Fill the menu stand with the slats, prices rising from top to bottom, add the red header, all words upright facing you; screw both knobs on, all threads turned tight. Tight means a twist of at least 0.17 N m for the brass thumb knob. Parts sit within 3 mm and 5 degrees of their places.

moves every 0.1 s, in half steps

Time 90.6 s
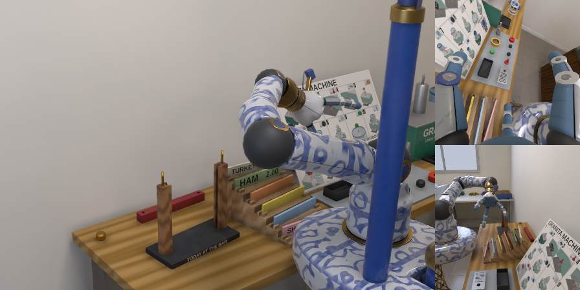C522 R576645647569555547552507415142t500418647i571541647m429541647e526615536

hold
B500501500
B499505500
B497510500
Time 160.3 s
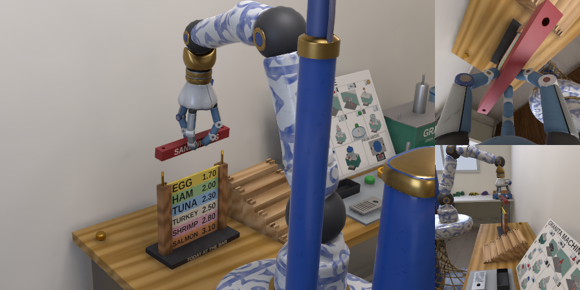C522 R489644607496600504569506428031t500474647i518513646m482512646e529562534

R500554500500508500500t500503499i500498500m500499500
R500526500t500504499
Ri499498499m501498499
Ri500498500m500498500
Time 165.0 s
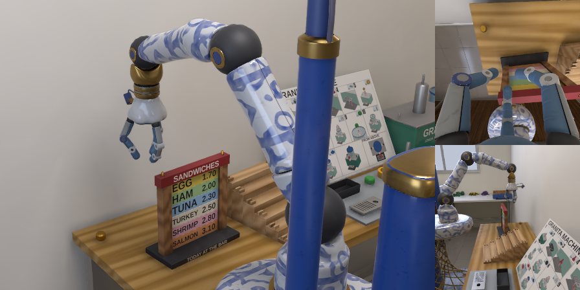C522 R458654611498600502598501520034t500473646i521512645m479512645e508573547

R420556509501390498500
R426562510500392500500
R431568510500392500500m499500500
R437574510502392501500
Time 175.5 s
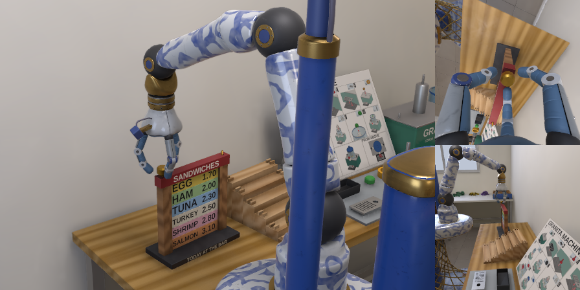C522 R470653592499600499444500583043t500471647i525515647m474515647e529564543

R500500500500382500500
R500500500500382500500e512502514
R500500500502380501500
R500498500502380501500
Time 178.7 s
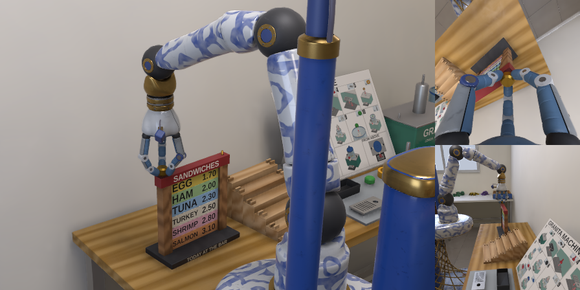C522 R470654592500600500417500555019t500483646i515507645m485510646e530564544

R502498501499618502500
R502498501499618502500
R502498501500620500500i474490484m522482484
R502498501498620499500
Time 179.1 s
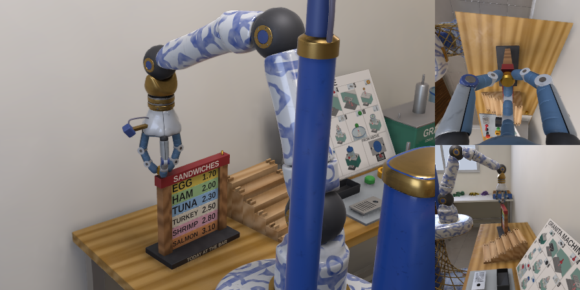C522 R470654592499600499491500600019t500482646i515507645m485510646e528564542

R502498501500620500500
R502498501500618500500
R502498501500618500500
R502498501500620500500
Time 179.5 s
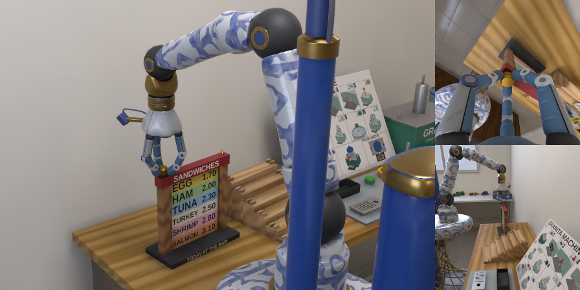C522 R470654593498600499572502570019t500482646i515508645m484508646e527563540

R503498499500620500500
R501498498500614500500t500515493i481491489m519488489
R501498498500586500500t500505498i494496497m507497497
R501498498500552500500t500499500i501499500m501502500
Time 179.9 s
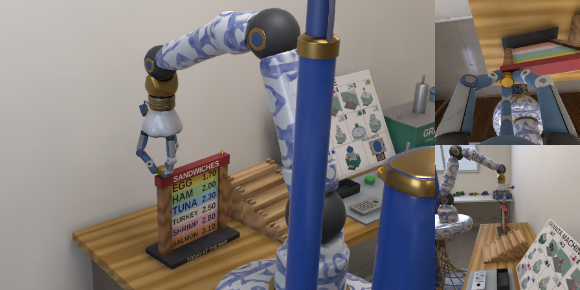C522 R470654593498600500600502498020t500482646i514510645m483507646e526563539

R501498498500510500500t500499500i502500500m500502500
R501500498500470500500t500499500i501501500m499501500
R500500500500428500500t500498499i501501499m498501499
R500500500500396500500t500494500i505502500m495503500e510500513
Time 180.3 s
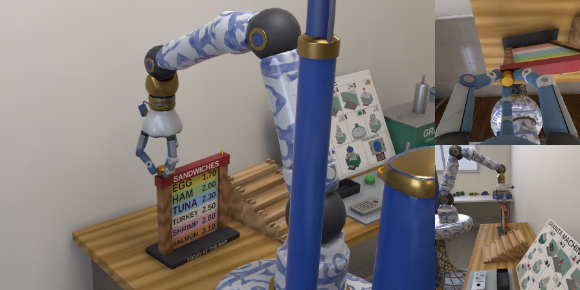C522 R470654592498600500599502516025t500479646i517511646m481509646e526563539

R500500500502384501500t500492500i510504500m493505500
R502498501502382501500i510504501
R500498500500380500500t500496500i505502501m497503500
R500500500500380500500
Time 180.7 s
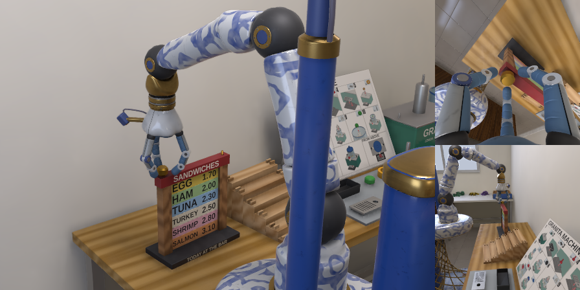C522 R470653592498600500550501586042t500471646i526515646m475514646e528563541

R499500502500382500500
R500500500500382500500
R500500500500380500500
R500500500500380500500
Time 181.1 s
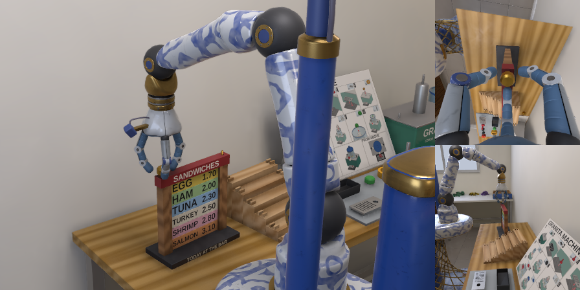C522 R470653593499600499464500593043t500470646i526515647m475514646e529564543

R500500500501382498500
R500500500501382498500
R500498500500380500500
R500498500500380500500
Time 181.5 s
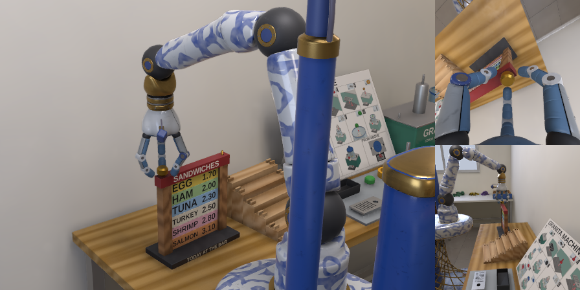C522 R470653593500600500405500530043t500470646i526515647m475514646e530564545

R500500500500382500500
R500500500500382500500e512502514
R500500500500382500500
R502500501500382500500
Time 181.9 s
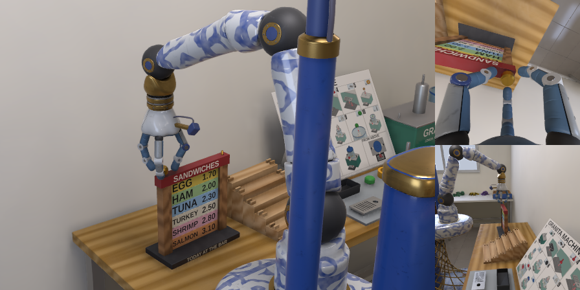C522 R470653593500600500416500445043t500470646i526515647m475514646e532564547

R501500498500380500500
R501500498500380500500
R500498500500382500500
R500498500502382501500t500502500i497499500m502499500
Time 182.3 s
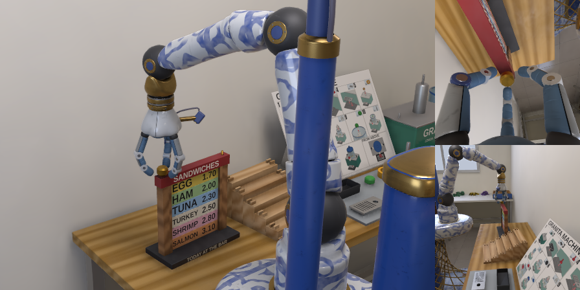C522 R470653592500600501491501400043t500470646i526515647m475514646e535565549

R500500500502382501500t500508500i492496500m507496500
R500500500500390500500t500511500i489494500m510495500e517506520
R501500503500430500500t500504500i498499499m502499500
Rt500506498i491495496m508495497
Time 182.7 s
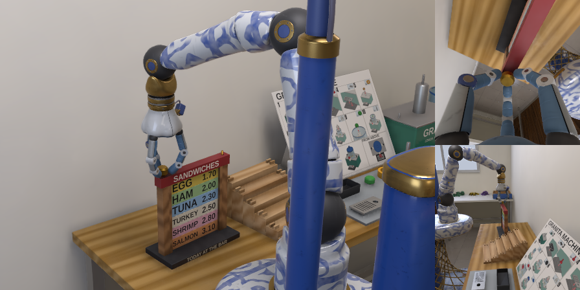C522 R470653593499600501560502420026t500479646i518510647m482511647e538566552

R499500497500496500500t500513494i483490491m517490491
Rt500516492i480488489m521488488
R500498500500508500500t500513494i483491491m517491491
R500498500500550500500
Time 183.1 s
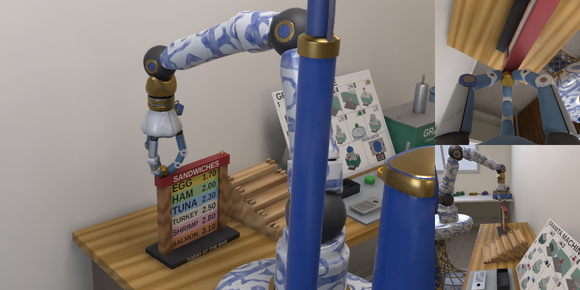C522 R470653593499600501560502420020t500482645i515508645m484509645e538566552

R500498500500596500500
R500498500500616500500t500514494i482490490m518490490
R500498500500618500500t500516493i480489488m520488488
R500498500500618500500t500518491i477488486m522487486
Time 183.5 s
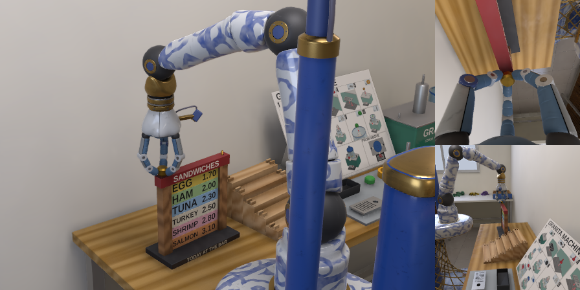C522 R470653593499600501486501401019t500482645i515508645m485509645e535565549

R500498500500620500500t500518490i476487484m523486484
R500498500500620500500
R500498500500618500500m523486485
R500498500500618500500
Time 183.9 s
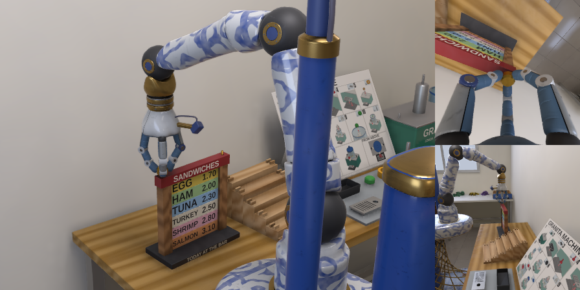C522 R470654593500600501414501449019t500483645i515509645m485509645e532564546

R500498500499620502500
R500498500499620502500
R500498500498618499500
R500498500498618499500
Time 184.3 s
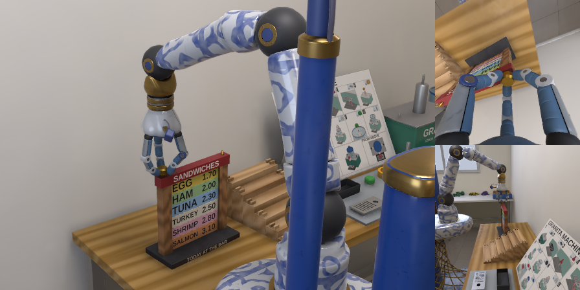C522 R470654593500600499406500535019t500482645i515509645m485508645e530564545

R500498500500620500500
R500498500502620501500
R500498500500618500500
R500498500500618500500
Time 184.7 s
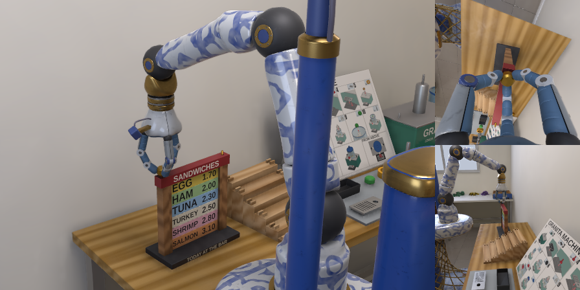C522 R470654592499600499469501595019t500482645i515509645m484508645e528564543

R500498500500620500500
R500498500500620500500
R500498500500618500500
R500498500500618500500i476486484m523488485
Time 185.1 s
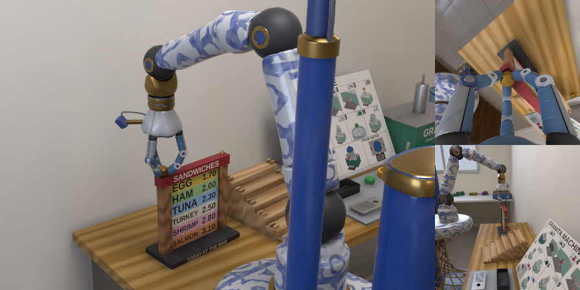C522 R470654592499600499554501584019t500482645i515509645m484508645e527563541

R500498500500620500500
R500498500502620501500
R500498500502614501500t500514493i481489489m518491490
R500498500500586500500t500505498i493496497m506497497
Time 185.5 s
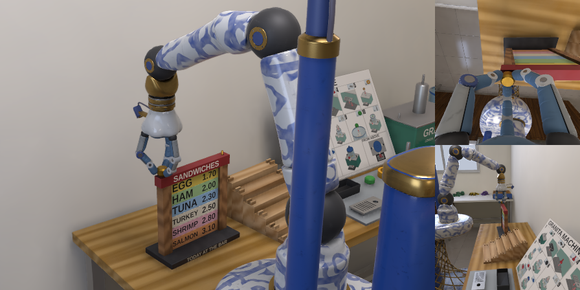C522 R470654592498600501599502511019t500482645i515509645m485509645e526563539

R502498501500552500500t500499500i500501500m499500500
R502498501500510500500t500499500i501501500m499500500
R501498498500470500500t500499500i501501500m499500500
R500500500500428500500t500499499i501501499m499501499
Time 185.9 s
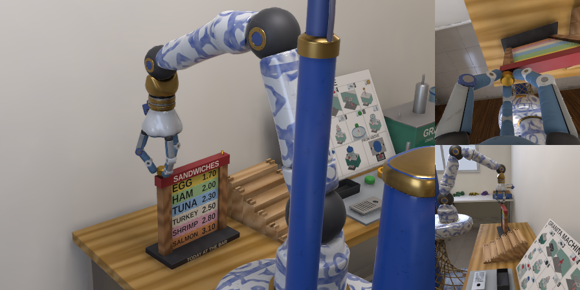C522 R470653592498600501600502500024t500480646i517510646m482509646e526563538

R500500500500396500500t500494500i505503500m495503500e510502513
R500500500500384500500t500492500i508504500m492505500
R502500501500382500500t500493501i507504501
R500500500500380500500i504502501m496503501
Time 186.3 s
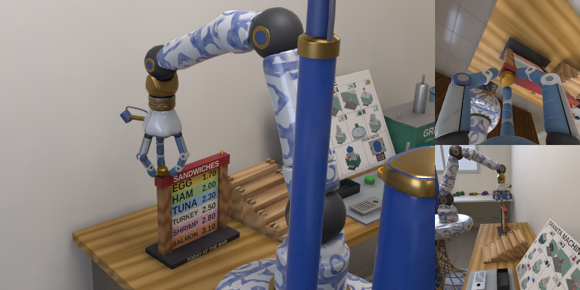C522 R470654592498600500568502573039t500472646i524514646m476513646e528563541

R500498500500382500500
R500500500500382500500
R500500500500380500500
R500500500500380500500
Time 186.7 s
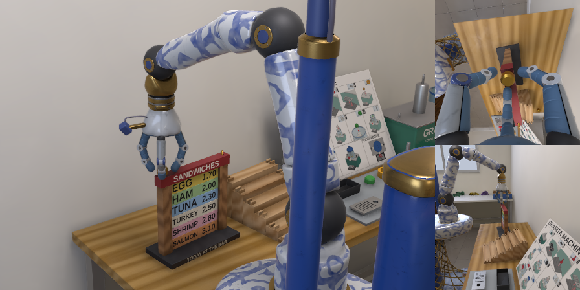C522 R470653593499600499486501599043t500471646i525515646m474515647e529564542

R500500500500382500500
R500500500500382500500
R500500500500380500500
R500500500500380500500
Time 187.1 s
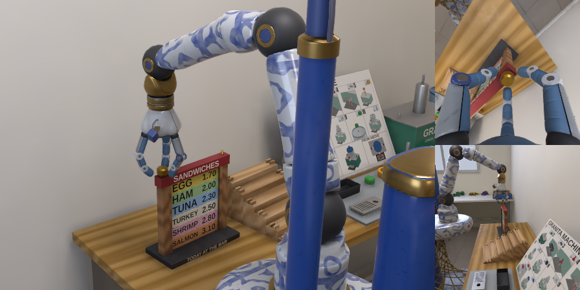C522 R470654592500600499414500551043t500471646i525515646m474515647e530564544

R500500500500382500500
R500500500500382500500
R502498501500382500500e514502513
R502498501500382500500
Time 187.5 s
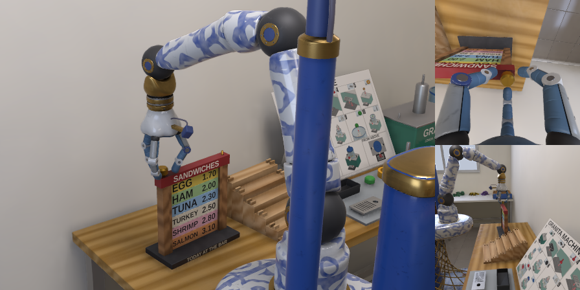C522 R470653592500600500406500465043t500471646i525515646m474515647e532564546

R500500500500380500500
R498502499502380501500
R500500500502382501500
R502498501500382500500
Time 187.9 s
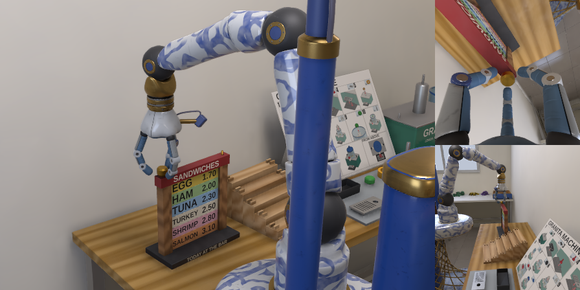C522 R470654593499600501469501405043t500471646i525515646m474515647e534565548

R500500500500382500500t500502500i498499500m503498500
R500500500500382500500t500508500i493496500m507496500
R501500498500390500500t500511500i490494500m511494500
R500500500500430500500t500502500i497498499m503498499
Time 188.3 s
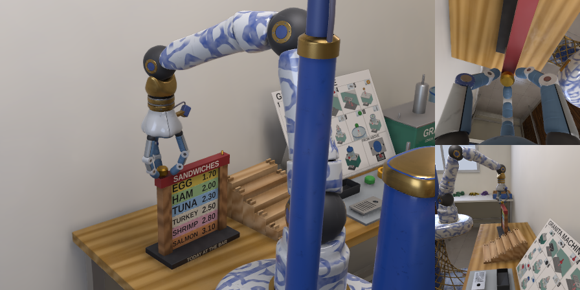C522 R470654592499600501552501415029t500478646i520511647m480512647e537565551

R500500500500474500500t500508497i488493495m512493495
Rt500515493i481489489m519489489
Rt500521490i475486485m525486484
R500498500500510500500
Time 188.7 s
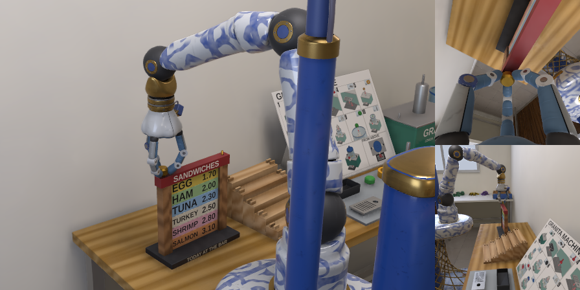C522 R470654592499600501562501422019t500482645i515508645m485508645e537566552

R502498501500550500500
R502498501500594500500m523487485
R500498500500616500500i477487485
R500498500500620500500
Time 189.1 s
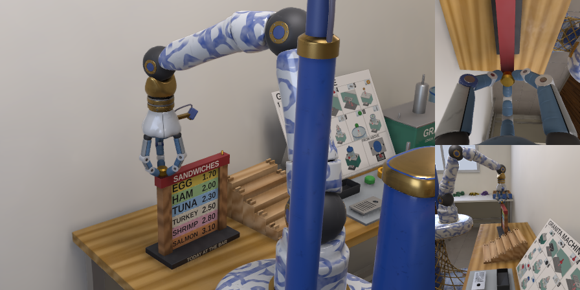C522 R470654593499600501508501400019t500482645i515509645m485508645e535565549

R500498500500618500500
R502498501500618500500
R500498500500620500500
R500498500500620500500
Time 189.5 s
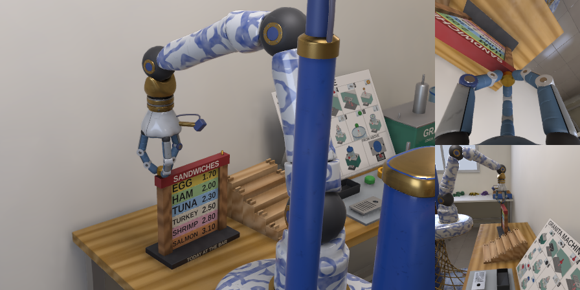C522 R470654593500600501427501431019t500482645i515509645m485509645e532564547

R500498500498618499500
R500498500498618499500
R500498500500620500500
R501498498500620500500
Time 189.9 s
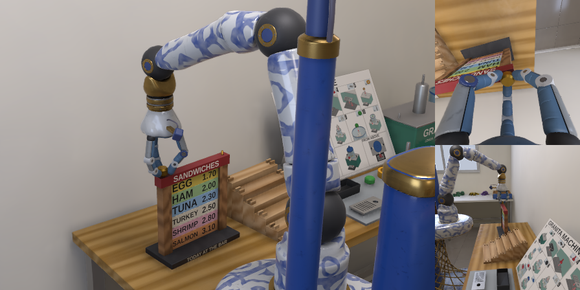C522 R470654593500600500401500514019t500482645i515509645m485508645e530564545

R501498498500618500500
R500498500500618500500
R500498500500618500500
R500498500500620500500
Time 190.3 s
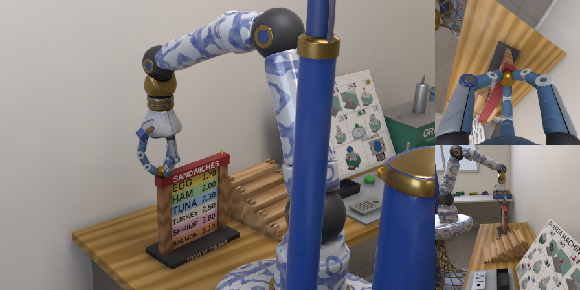C522 R470654593500600499448501586019t500482645i515509645m485508645e528564543

R500498500500620500500
R500498500500618500500m524488485
R500498500500618500500
R500498500500620500500
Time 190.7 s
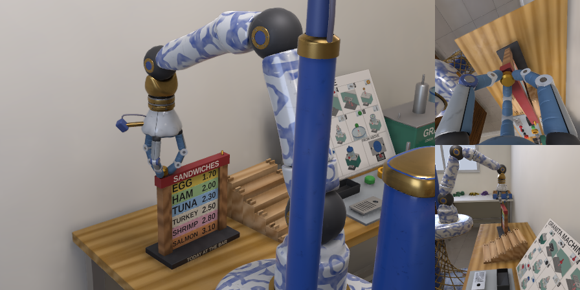C522 R470654592499600499534502594019t500482645i515509645m485509645e527564541

R500498500500620500500e502498494
R500498500500618500500
R500498500500618500500
R500498500500614500500t500514493i482490489m518490490
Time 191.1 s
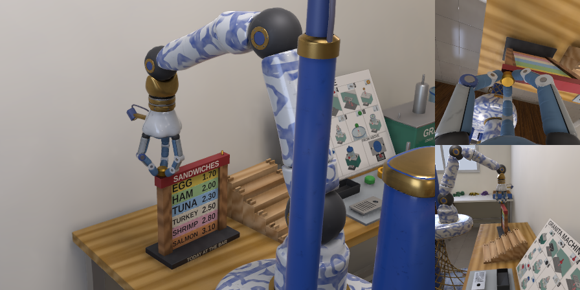C522 R470654592498600500595502532019t500482645i515509645m485509645e527563540

R500498500500588500500t500505498i493496497m506496497
R500498500500554500500t500499500i501500500m499500500
R500498500501510498500t500499500i501500500
R502498501501470498500t500498500i501501500m499500500
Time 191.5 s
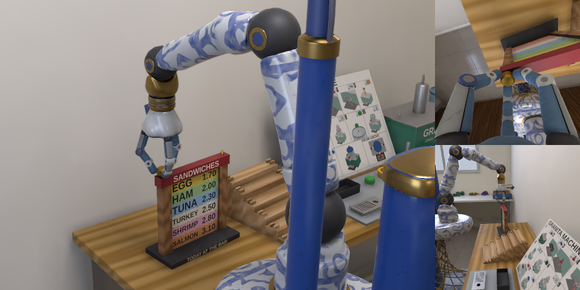C522 R470654592498600501600502491023t500480646i517509646m483510646e526563539

R502500501500428500500t500498500i501501500m499501500
R500500500500396500500t500494500i505503500m495504500
R500500500500382500500t500493500i507504500m492506500
R500500500500380500500t500494500m493504500
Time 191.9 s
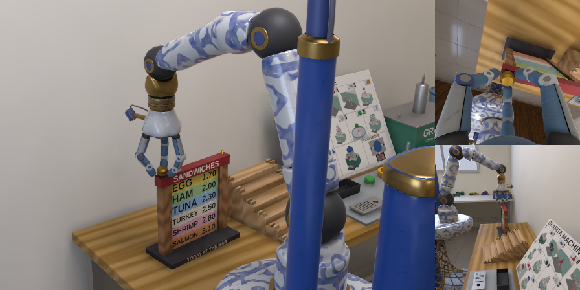C522 R470654592499600500583501556034t500474646i521512646m479513646e527563540

R500500500500382500500i504502501m496502501
R500500500500382500500
R500500500499380502500i501501501
R500500500500380500500t500499501
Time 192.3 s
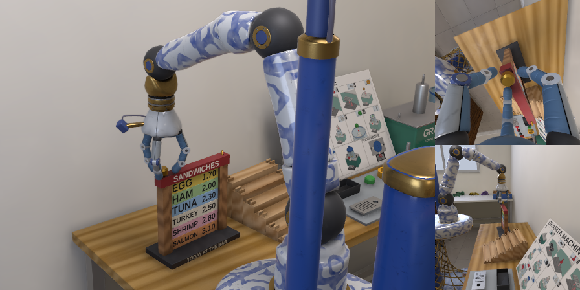C522 R470654592499600499508501600042t500471646i525514647m475515647e528564542

R500500500500382500500
R500500500500382500500
R500498500500382500500
R500498500500382500500e509502515
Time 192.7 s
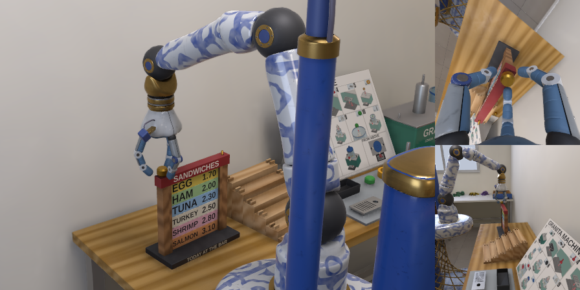C522 R470654592499600499427500569043t500470647i525515647m475515647e529564543

R500500500500380500500
R502500501500380500500
R500500500500382500500
R500500500500382500500
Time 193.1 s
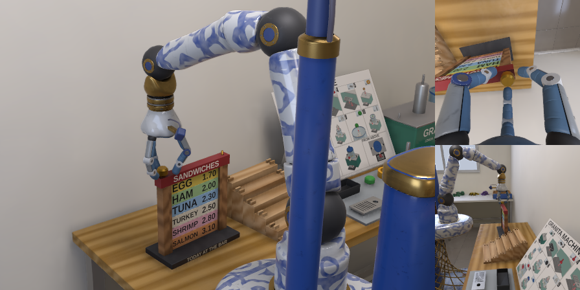C522 R470654593500600500401500486043t500470647i525515647m475515647e531564546

R500500500500382500500
R500500500502380501500
R500500500502380501500
R502500501501382498500
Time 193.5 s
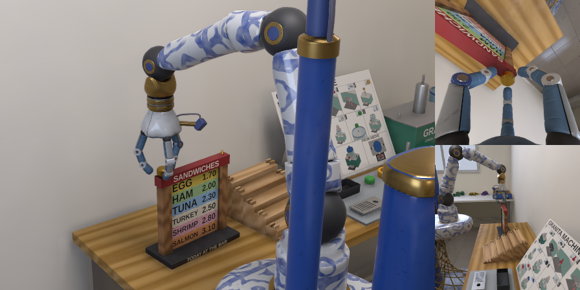C522 R470654592499600501449500414043t500470647i525515647m475515647e533564548

R502500501501382498500
R500500500500382500500t500504500i497498500m503498500e517504516
R501498498500382500500t500509500i492495500m507495500
R500500500500390500500t500510500i492495500m508495500
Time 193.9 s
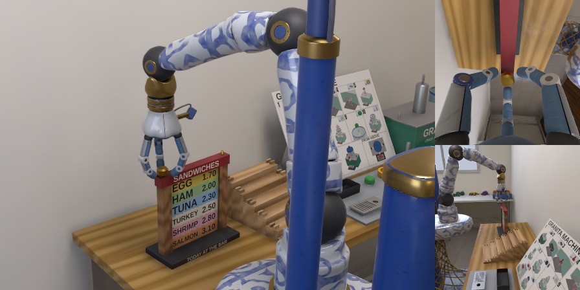C522 R470654593499600501534501406036t500475647i522513647m477513647e536565551

R500500500500430500500t500507498i492495497m508495497
Rt500502500i498499500m502499500
R500500500499496502500t500501500i499499500
Rt500510496i490494495m511494495
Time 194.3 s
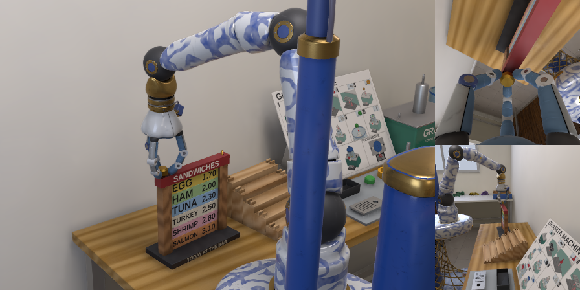C522 R470654593499600501562502421024t500480647i517510647m482510647e537566552

Rt500517492i480489489m520489489
R501498498500510500500t500515493i482490490
R501498498500550500500m518490490
R501498498500592500500m517490490
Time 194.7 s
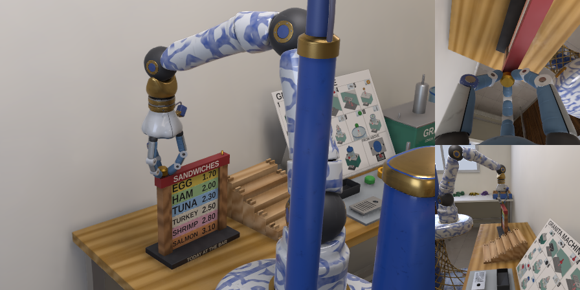C522 R470654593498600501549502413019t500482646i515507645m484510646e537565551

R500498500500612500500t500515492i481492489m518489489
R500498500500616500500t500517491i479491487m520487487
R500498500500618500500t500519490i476490485m522485485
R498498499498618499500t500519490i475489484m523484484
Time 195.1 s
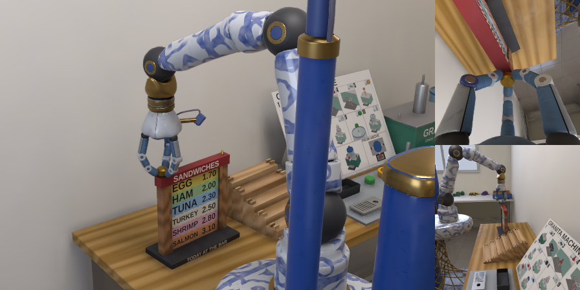C522 R470654593499600501466501406019t500483646i515507645m485510646e534564548

R498498499498618499500
R500498500500618500500
R500498500500616500500
R500498500500616500500
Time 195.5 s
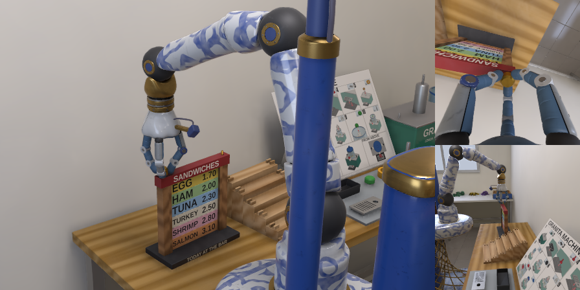C522 R470654592500600500406500467019t500483646i515507645m485510646e531564546

R499498502500618500500
R499498502500618500500i475490484
R500498500500618500500
R500498500500616500500
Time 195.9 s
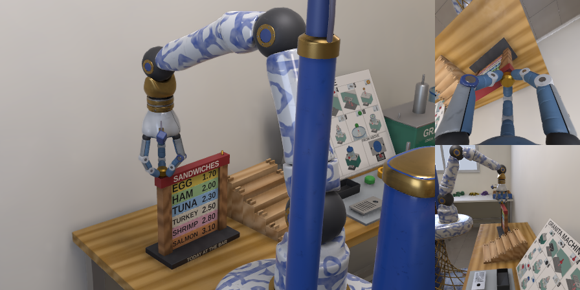C522 R470654592500600500414500552019t500483646i515507645m485510646e529564544

R502498501500616500500
R502498501500612500500t500514493i480492489m517487489
R502498501500588500500t500505498i493497497m506495497
R502498501499554502500t500499500i501500500m499500500
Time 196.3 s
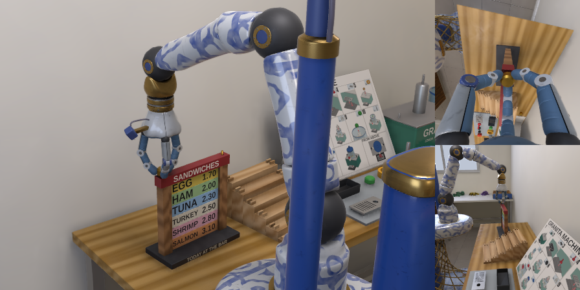C522 R470654592499600499476501597020t500482646i516507646m484510646e528564542

R502498501499510502500t500499500i501501500m499501500
R500498500500468500500t500499500i501501500m499501500
R500498500501426498500t500498499i501501499m498501499
R502500501500396500500t500495500i504503500m495502500
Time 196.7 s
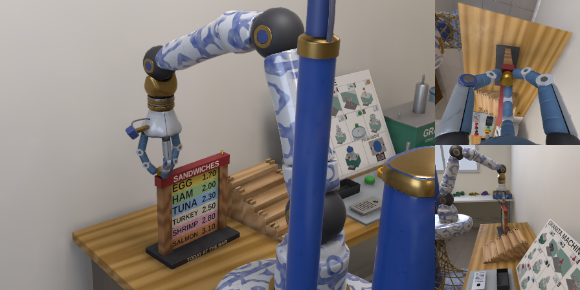C522 R470654593499600499458500591025t500479646i518509646m482511646e528564543

R500500500500384500500t500491500i507506500m492504500
R500500500500382500500e512502514
R500500500500382500500
R502500501500380500500i502501501m498501501
